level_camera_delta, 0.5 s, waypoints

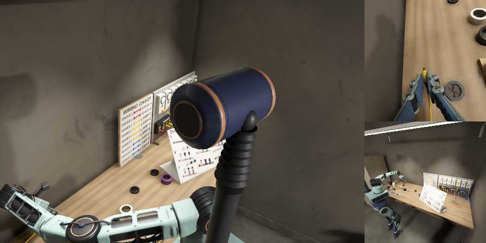R -442 958 867, 22 81 55, 93 -2 -36, 10. Base. Camera 1036, 5 48 88, 99 -10 0

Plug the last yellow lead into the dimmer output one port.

R505331514491437503490 B500500500
